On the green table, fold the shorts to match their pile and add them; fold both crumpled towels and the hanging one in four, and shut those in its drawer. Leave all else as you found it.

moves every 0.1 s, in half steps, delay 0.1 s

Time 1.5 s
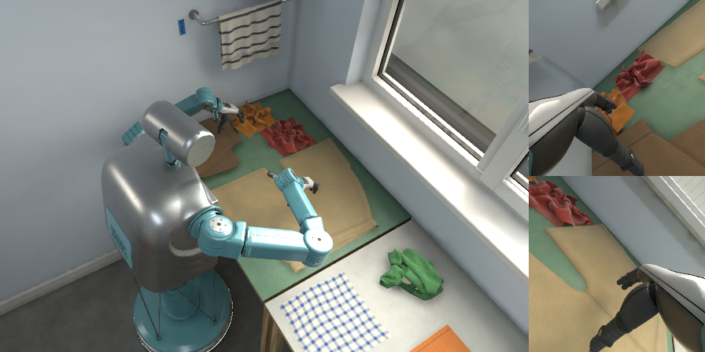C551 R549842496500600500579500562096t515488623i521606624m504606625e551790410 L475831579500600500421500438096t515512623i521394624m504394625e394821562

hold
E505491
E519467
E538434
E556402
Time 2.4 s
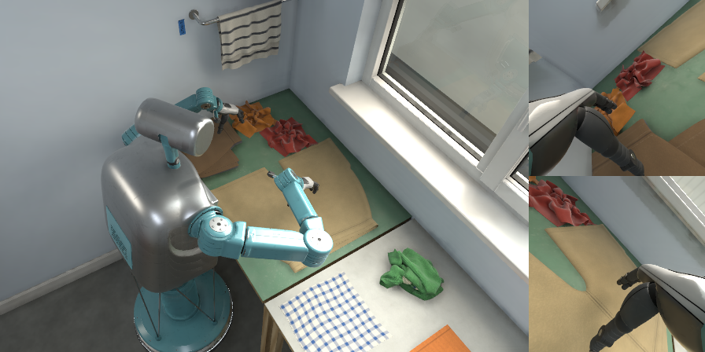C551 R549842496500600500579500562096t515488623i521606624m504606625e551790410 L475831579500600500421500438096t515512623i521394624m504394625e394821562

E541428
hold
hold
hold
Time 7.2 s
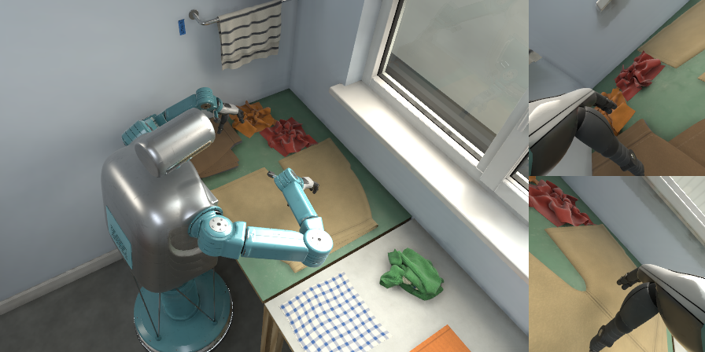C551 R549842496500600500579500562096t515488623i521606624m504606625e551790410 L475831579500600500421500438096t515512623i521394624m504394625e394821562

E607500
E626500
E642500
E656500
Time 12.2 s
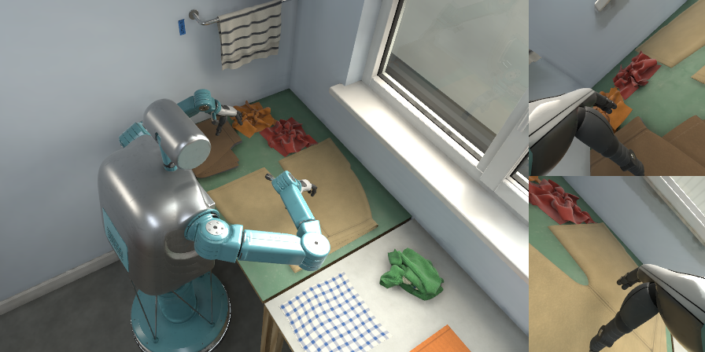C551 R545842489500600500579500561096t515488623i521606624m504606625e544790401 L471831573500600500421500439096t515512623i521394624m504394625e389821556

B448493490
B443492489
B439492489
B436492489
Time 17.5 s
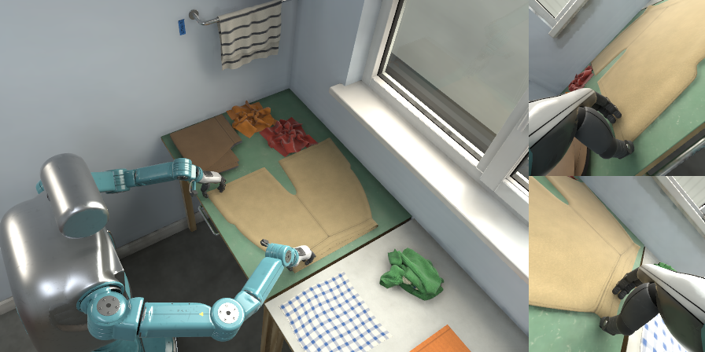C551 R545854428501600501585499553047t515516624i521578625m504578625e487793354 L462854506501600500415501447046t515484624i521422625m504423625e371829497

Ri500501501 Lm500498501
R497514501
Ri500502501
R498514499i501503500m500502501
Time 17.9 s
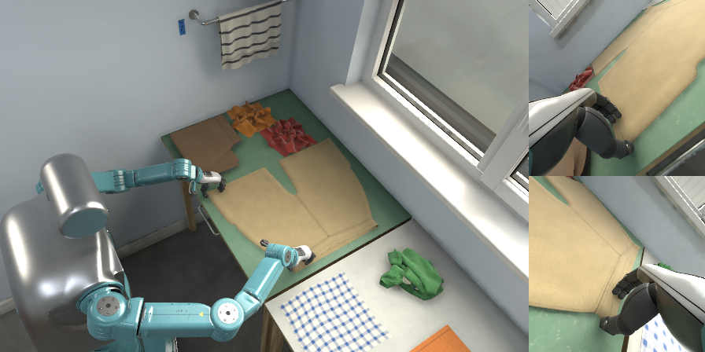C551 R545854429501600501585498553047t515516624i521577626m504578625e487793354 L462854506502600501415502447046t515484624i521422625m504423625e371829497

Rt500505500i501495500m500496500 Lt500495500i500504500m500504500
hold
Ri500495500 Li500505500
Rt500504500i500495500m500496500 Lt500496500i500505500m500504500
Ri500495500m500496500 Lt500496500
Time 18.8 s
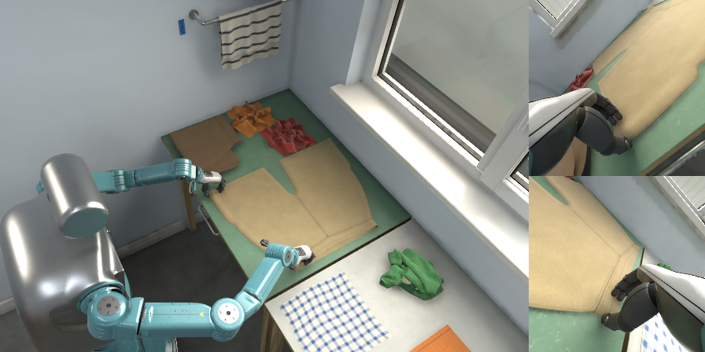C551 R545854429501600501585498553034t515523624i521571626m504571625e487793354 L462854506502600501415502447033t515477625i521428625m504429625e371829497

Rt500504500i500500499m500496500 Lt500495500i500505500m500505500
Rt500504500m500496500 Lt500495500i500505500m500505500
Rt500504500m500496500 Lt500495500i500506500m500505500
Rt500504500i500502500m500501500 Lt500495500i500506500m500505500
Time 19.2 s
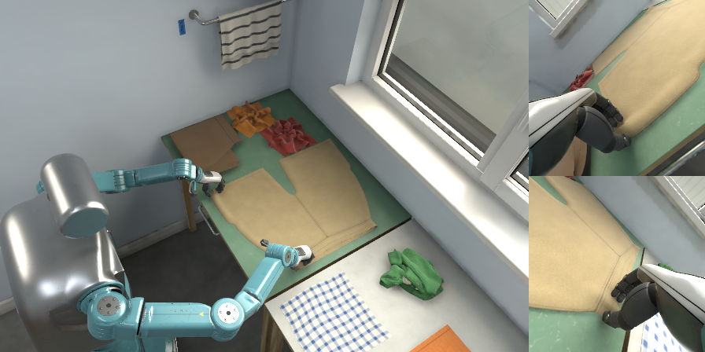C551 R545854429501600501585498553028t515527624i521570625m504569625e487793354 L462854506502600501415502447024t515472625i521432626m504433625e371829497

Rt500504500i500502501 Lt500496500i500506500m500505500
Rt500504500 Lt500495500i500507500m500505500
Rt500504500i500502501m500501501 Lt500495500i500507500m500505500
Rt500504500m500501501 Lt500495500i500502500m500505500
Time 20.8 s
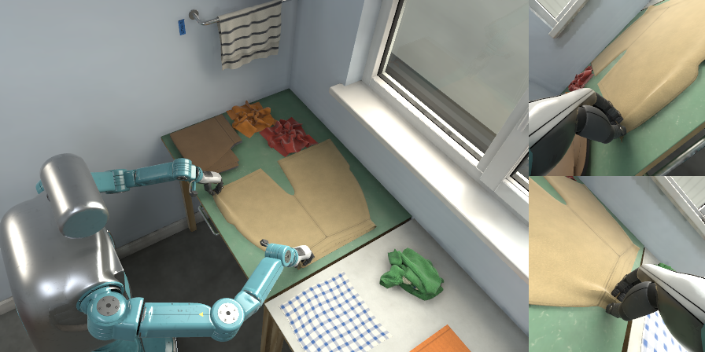C551 R545854429501600501585499553015t516540625i521571625m504570625e487793354 L462854506501600500415501447000t516456624i521442624m505443625e372829497

hold
hold
Rt500503500
hold
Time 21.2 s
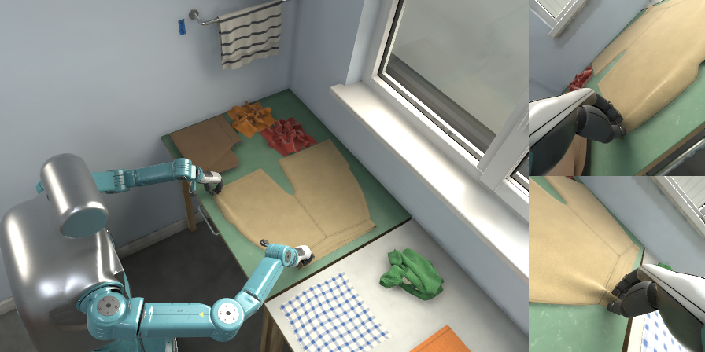C551 R545854429501600501585499553011t515544624i521571625m504570625e487793354 L462854506501600500415501447000t516456624i521442624m505443625e372829497

hold
Rt500503498i500497500m500499500
Rt501513494i500490498m500495499
Rt503522489i500484496m500492498
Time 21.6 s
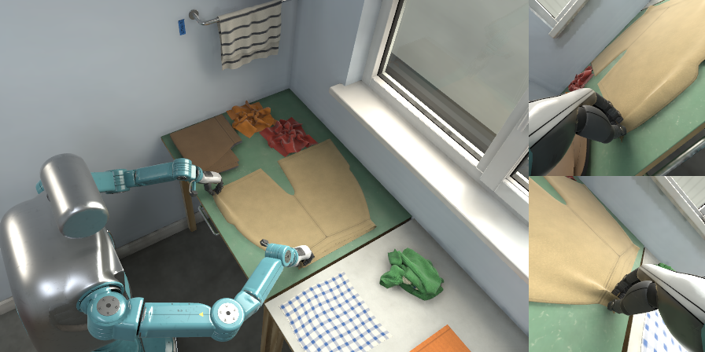C551 R545854429501600501585499553006t516548623i521569625m504569625e487793354 L462854506501600500415501447000t516456624i521442624m505443624e372829497

Rt503523488i500483495m500492498
Rm500493498
hold
hold
R499512497
hold
hold
L500510500
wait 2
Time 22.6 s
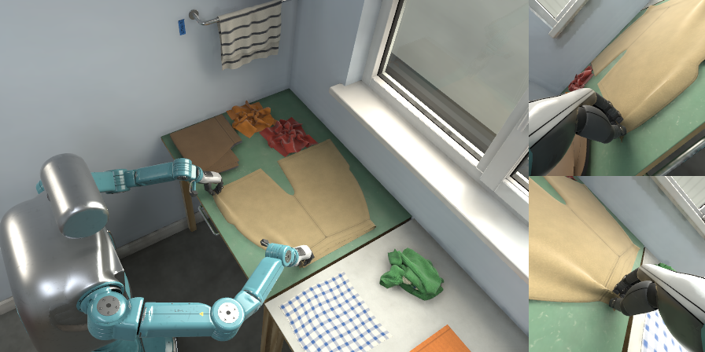C551 R545854429501600501585499553002t516550622i521567624m504567624e487793354 L462854506501600500415501447000t516456624i521442624m505443624e372829497

R498510496
hold
hold
hold
hold
R499510497
L499508502
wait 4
R496498495 L496498500
R493488493 L492486498
R489474491 L488472493
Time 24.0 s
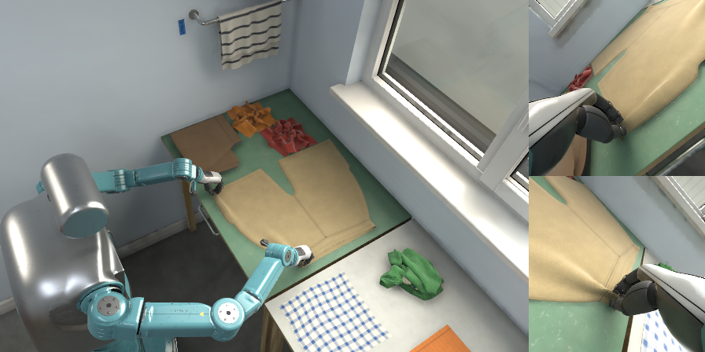C551 R545853428500600500585500553001t516551622i521567624m504566624e487792353 L461854506500600500415500447000t516456624i521442624m505443625e372829497

R486462489m500494498 L485464491
R481464486 L480466487
R476474485 L475472487
R473480483499500502500 L472478485
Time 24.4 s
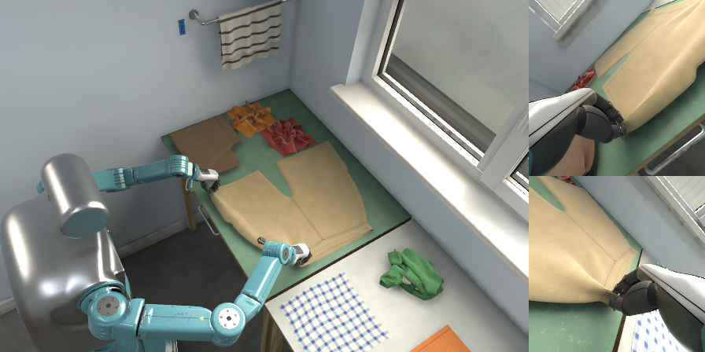C551 R541847426500600500585500553001t516551622i522567624m504566624e488789347 L458847503500600500415500447000t516456624i521442624m505443625e370828499

R471480482 L471478482499498502500
R468482480498500503500 L468480480498500503500
R464484478 L464482478498500503500
R461486476498500503500 L461484476497500505500
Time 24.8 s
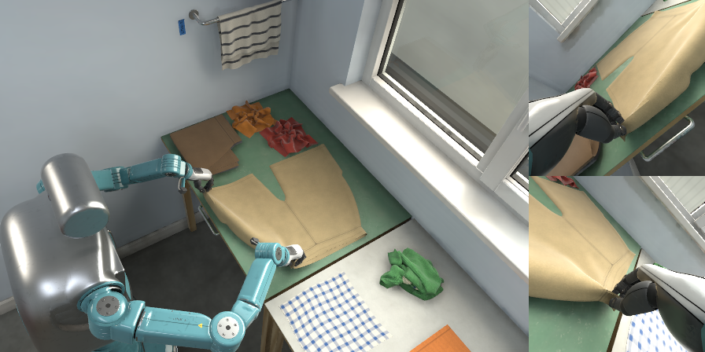C551 R535843422499600499585501553001t516551622i522567624m504566624e488787340 L451842499499600499415499447000t516456624i521442624m505443624e368829499

R460486473497500505500 L459486475497500505500
R458488472497500505500 L457486474497500505500
R454490472497500505500 L454488472497500505500
R451492470496500507500 L451490470496500507500e482500506
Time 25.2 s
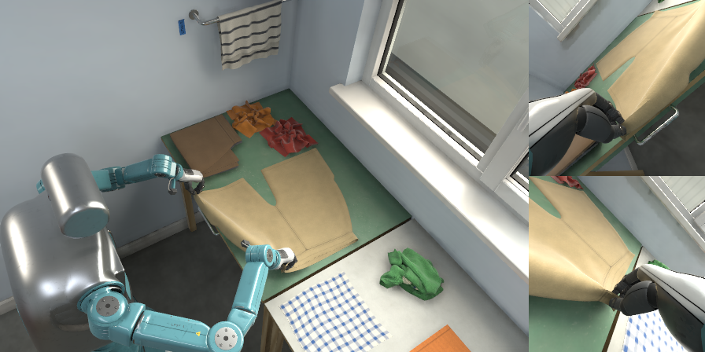C551 R526840416497600497585504553001t516551622i522567624m504566624e487786332 L443839494496600497416496446000t516456624i521442624m505443624e364830499

R449494469498500508500 L449492469498500508500e479490515
R449496469498500508500 L449494469498500508500e474480527
R451498470496500507500 L451496470496500507500e473474533
R459498475 L460498478e478474531
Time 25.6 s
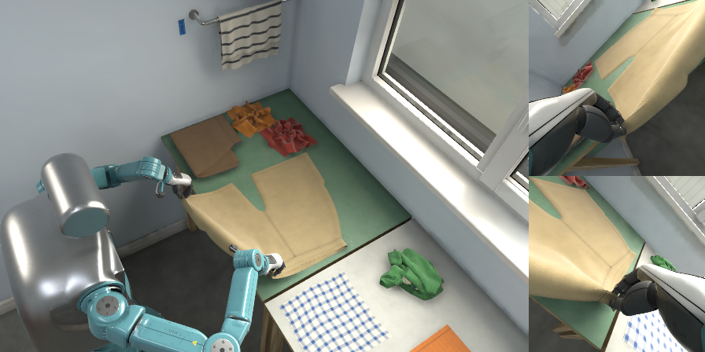C551 R515839409492600495584509553001t516551622i522567624m504566624e486784325 L432837487492600495416491447000t516456624i521442624m505443624e359826504

R471498482497500505500 L470500484498500503500e485478524
R485498491 L483500490498500503500e492486514
R495500497
hold
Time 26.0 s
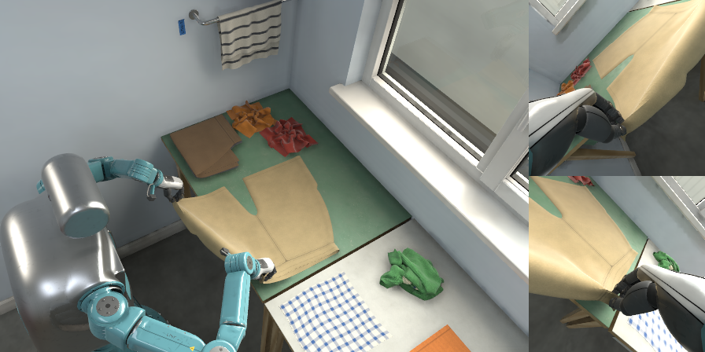C551 R510838406490599494584512553001t516550622i522567624m504566624e485784323 L426837484490599494416488447000t516456624i521442624m505443624e357823507

hold
R500500500
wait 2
L500498500
R503496502 L507490504e508486510
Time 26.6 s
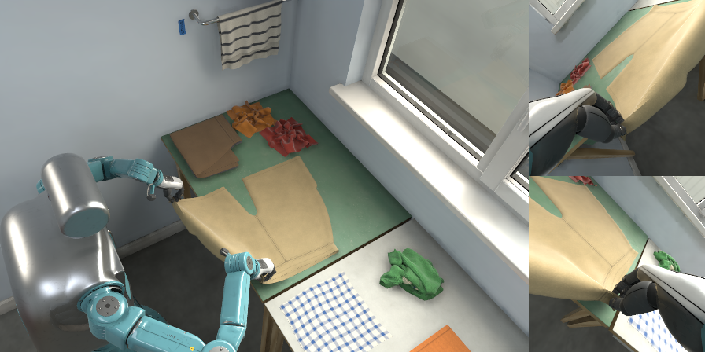C551 R510838406490599494584512553001t516550622i522567624m504566624e485784323 L426837484490599494416488447000t516456624i521442624m505443624e357823507

R507492504 L514480508e517470522
R510486506 L522468514499500502500e527460526
R514484508499500502500 L527460517e532454524
R518482509 L532454520499500502500e534446525
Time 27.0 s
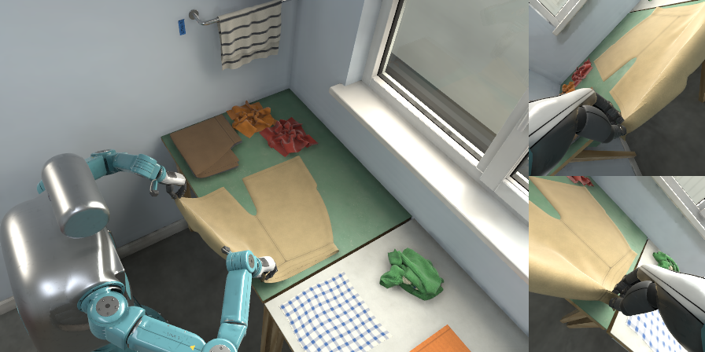C551 R512836407489599493584513553001t516550622i522567624m504566624e486783325 L431831486489599493416487447000t516456624i521442624m505443624e362815512

R520482510499500502500 L538452523499500502500e533438527
R522482511499500502500 L540452522e531436526
R520482513 L540454522499500502500e529436522
R520484513 L541458525e525438517
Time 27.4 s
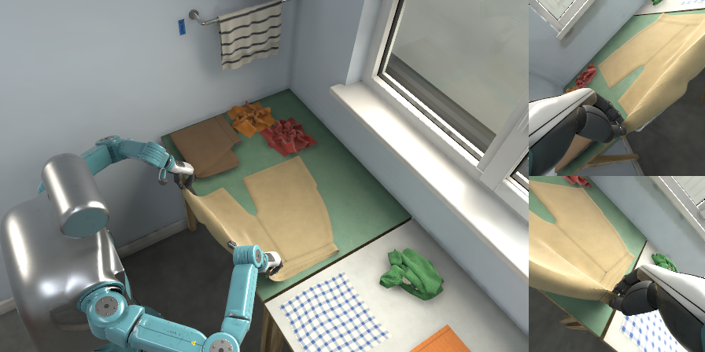C551 R516832410488599493584514553001t516550622i522567624m504566624e487782328 L439821491488599493417486447000t516456624i521442624m505443624e369802517

R523486512499500502500 L543460526e521438515
R523486512 L544462524498500499500e523446509
R525486513 L545466525e527462502
R524486515 L545468525
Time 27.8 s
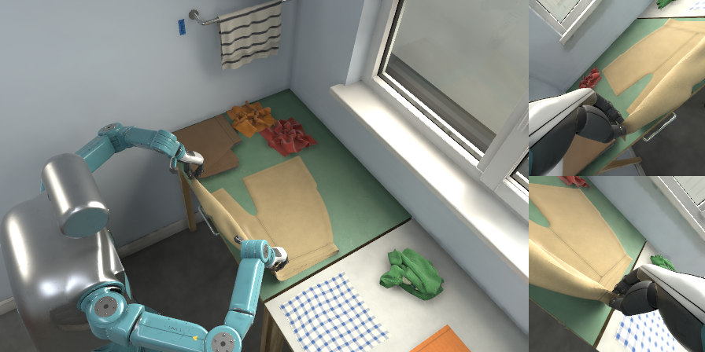C551 R521829413487599492584515553001t516550622i522567624m504566624e488780332 L448813496487599492417485447000t516456624i521442624m505443624e374791519

R524488515 L545470525
R526488516 L547472527
R528490515 L547474527
R528490515 L549476528
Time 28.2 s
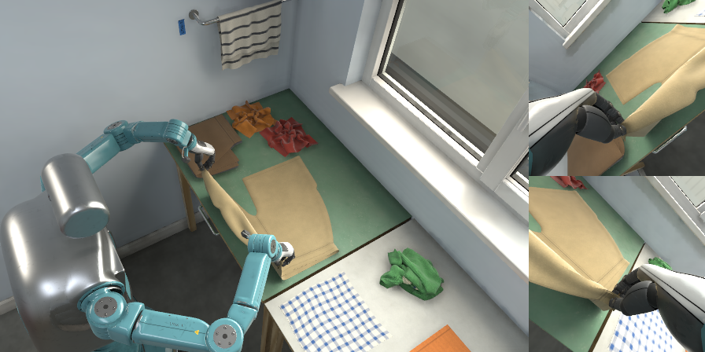C551 R526827416487599492584515553001t516550622i522567624m504566624e489780337 L458807502487599492417485447000t516456624i521442624m505443624e382787517

R530490516 L550476529
R530492516 L552478530
R532492517 L552478530
R532492517 L553480528
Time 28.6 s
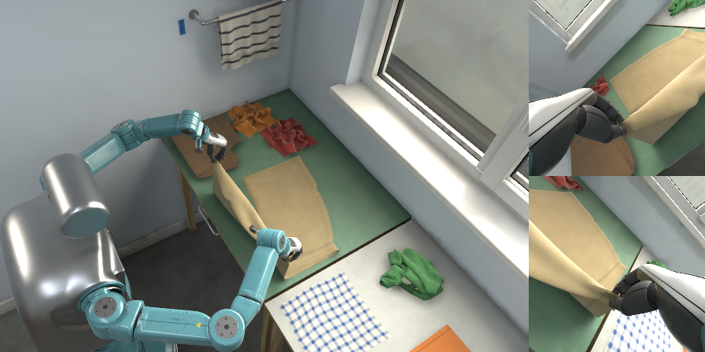C551 R532825419487599492584515553001t516550622i522567624m504566624e489779343 L469802509487599491417485447000t516456624i521442624m505443624e390782513

R531492519 L555482529
R531494519 L552486530
R530494516 L549488528
R525496513 L540492522
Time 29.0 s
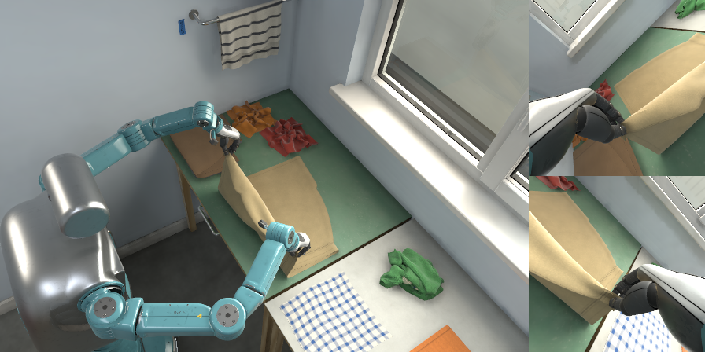C551 R539824423487599492584515553001t516550622i522567624m504566624e490778350 L480799515487599491417484447000t516456624i521442624m505443624e399777507

R517498510 L528494515
R509500505 L515496507
hold
hold
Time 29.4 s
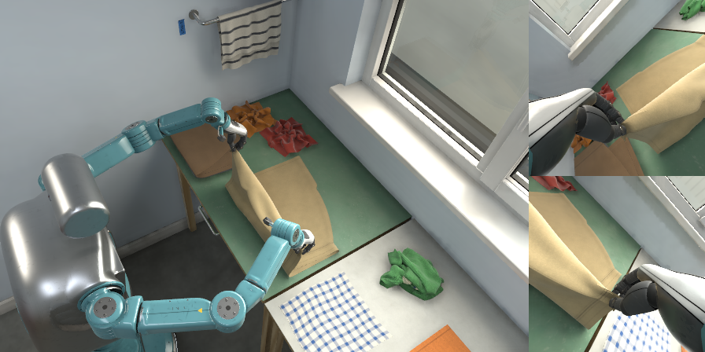C551 R541824425487599492584515553001t516550622i522567624m504566624e489778353 L484799517487599492417485447000t516456624i521442624m505443624e402774505

L499500502
hold
hold
hold
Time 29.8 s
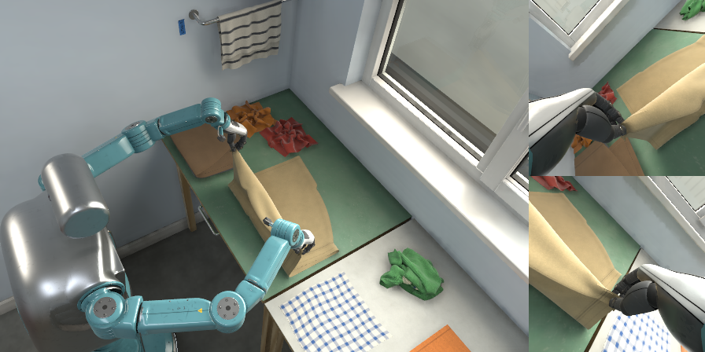C551 R541824425487599492584515553001t516550622i522567624m504566624e489778353 L483799517488599492417485447000t516456624i521442624m505443624e402774505

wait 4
B501500500
R497498498 L497498498 B502500500
R495500497 L495500497 B503500500
R493500496 L493500496 B504500500
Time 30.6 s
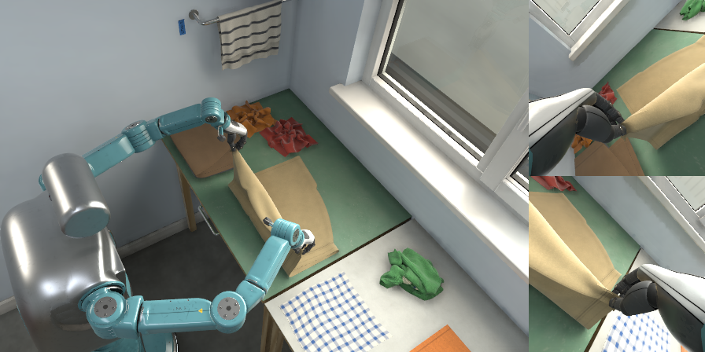C551 R541823425487599492584515553001t516550622i522567624m504566624e490778353 L483798517488599492417485447000t516456624i521442624m505443624e402775506

R491500495 L493500493 B505500500
R491500492 L491500492 B506500500
R489500491 L488500493 B506500500
R486500492 L485500493 B507500500
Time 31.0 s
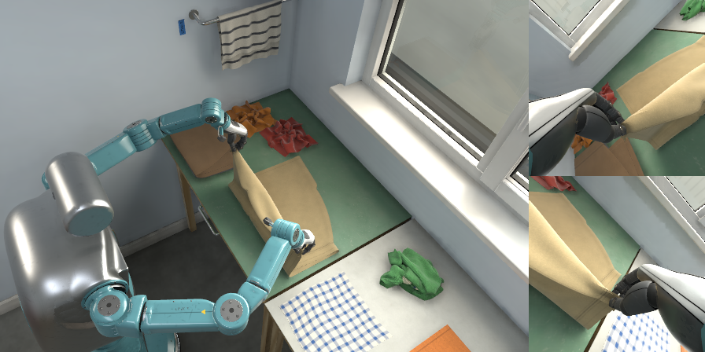C551 R541824425487599492584515553001t516550622i522567624m504566624e492778351 L484799517488599492417485447000t516456624i521442624m505443624e402776508

R485500491 L485498491 B508500500
R483500490 L485500491 B509500500
R481500488 L483500490499500502500 B510500500
R481498488 L480500487e483498513 B511500500
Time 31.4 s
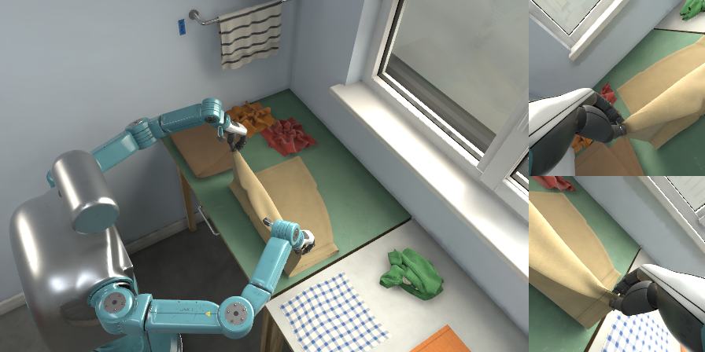C551 R541824425487599492584515553001t516550622i522567624m504566624e496778349 L483799517488599492417485447000t516456624i521442624m505443624e403778512

R480500487 L479500485e483502513 B512500500
R478500486 L478500486 B512500500
R477500484 L478500486 B513500500
R475498483 L476498485 B514500500
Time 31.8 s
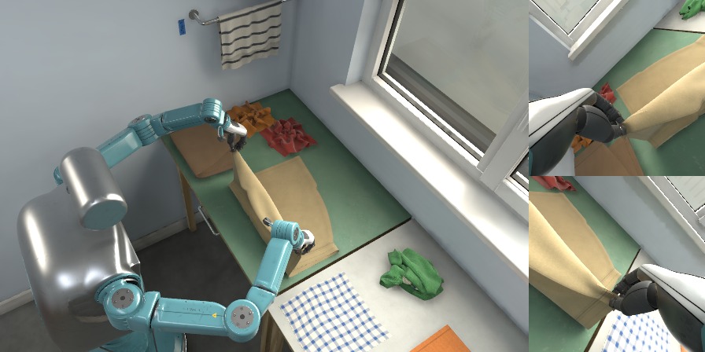C551 R541824424487599492584515553001t516550622i522567624m504566624e500778347 L484798517487599492417485447000t516456624i521442624m505443624e404779518

R474500484 L474500484 B514500500
R474500484 L473500483 B514500501
R473500483 L473498483 B515500501
R472500480 L473500483 B516500500
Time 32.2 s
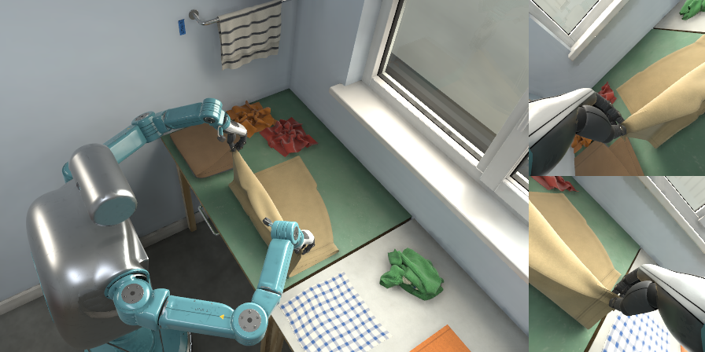C551 R541823425488599492584515553001t516550622i522567624m504566624e505778345 L483798517488599492417485447000t516456624i521442624m505443624e406780524

R471500482 L473502483 B516500500
R471500482 L471500482 B516500500
R469500481 L469498481 B516500500
R470500479 L469498481 B517500500
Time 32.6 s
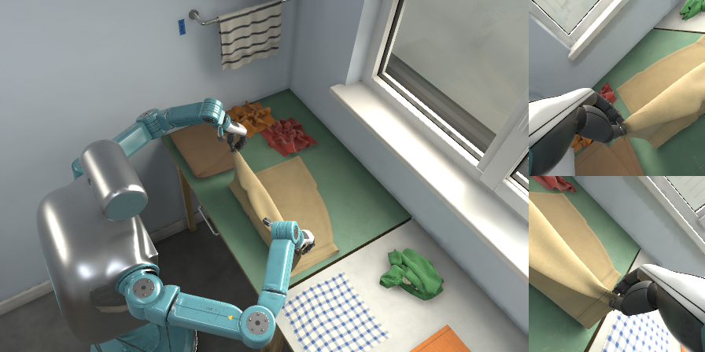C551 R541823425488599492584515553001t516550622i522567624m504566624e510778344 L483798517488599492417485447000t516456624i521442624m505443624e409782529

R470500479 L470500479 B517500500
R471500482 L469500481 B517500500
R469498481 L469500481 B517500500
R469498481 L469500481 B517500500
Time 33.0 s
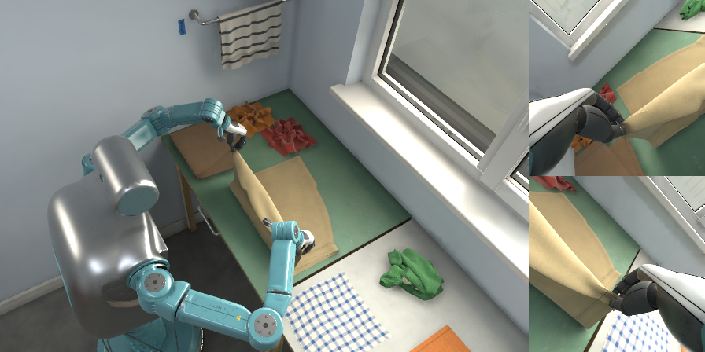C551 R541823424488599492584515553001t516550622i522567624m504566624e515778343 L483798516488599492417485447000t516456624i521442624m505443624e412784535

R470500479 L471500482 B516500500
R470500479 L471500482 B516500500
R469500481 L469500481 B516500500
R471500482 L471500482e484496507 B516500500
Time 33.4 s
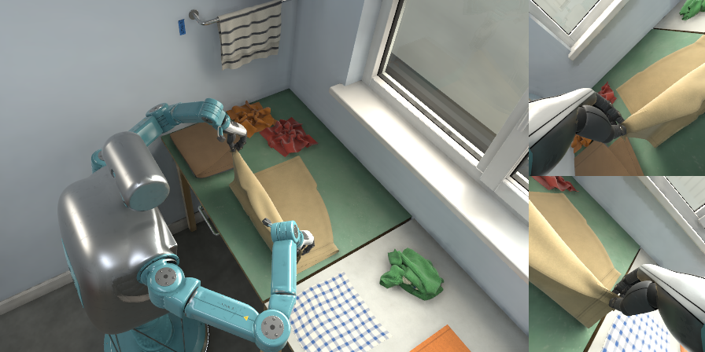C551 R541823424488599492584515553001t516550622i522567624m504566624e519778342 L483799516488599492417485447000t516456624i521442624m505443624e415785540

R473500483 L473498483 B516500500
R471500482 L471498482 B516500500
R473502483 L473500483 B515500501
R476500483 L474500484 B514500501
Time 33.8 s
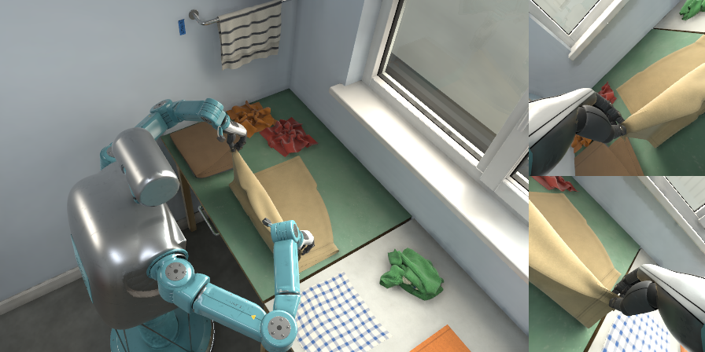C551 R541824424488599492584515553001t516550622i522567624m504566624e523778341 L483799517487599492417485447000t516456624i521442624m505443624e418784545

R474498484 L474500484 B514500500
R474500484 L476500485 B513500500
R478500486 L479500485 B513500500
R478500486 L478498486 B512500500
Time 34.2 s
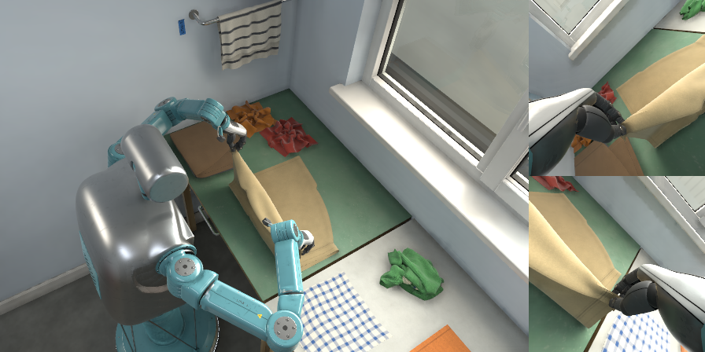C551 R541823424487599492584515553001t516550622i522567624m504566624e527778341 L483799516487599492417485447000t516456624i521442624m505443624e422785549

R481500486 L480500487 B511500500
R481500486 L481500488 B510500500
R481498488 L481498488e492492505 B510500500
R485500491e495492492 L485498491e491488506 B509500500
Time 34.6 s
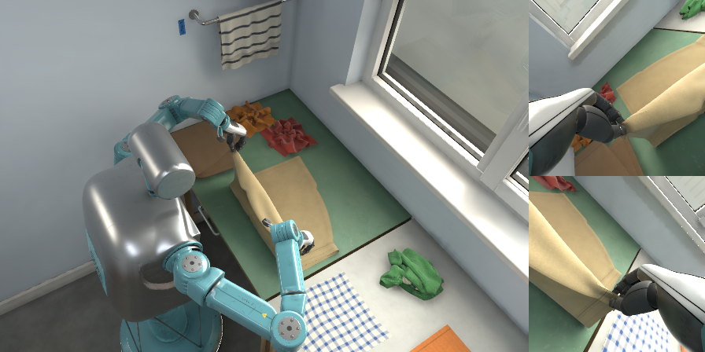C551 R541824424487599492584515553001t516550622i522567624m504566624e529778341 L483798516487599492417485447000t516456624i521442624m505443624e424785552

R486500492 L486500492e492492505 B508500500
R486500492 L486500492e493496503 B507500500
R488500493 L488500493e494496501 B506500500
R491500495 L490500494e496496502 B505500500
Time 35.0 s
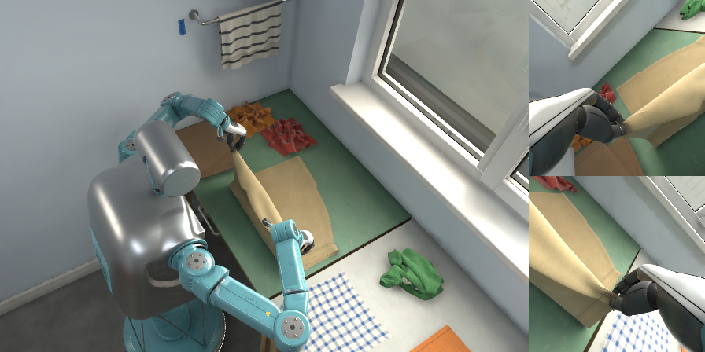C551 R541823424487599492584515553001t516550622i522567624m504566624e531776341 L483799516487599492417485447000t516456624i521442624m505443624e426783554

R491500495 L491500495e497496501 B505500500
R493498496 L495498497 B504500500
L497498498
R497500498 L497500498 B501500500
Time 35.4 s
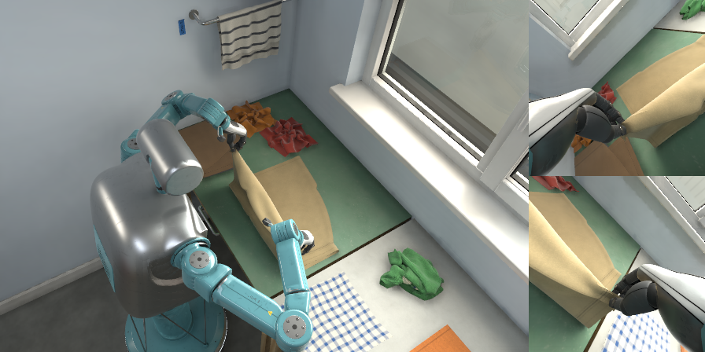C551 R541823424487599492584515553001t516550622i522567624m504566624e532776341 L483798516487599492417485447000t516456624i521442624m505443624e427783555

hold
hold
hold
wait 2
B502500500
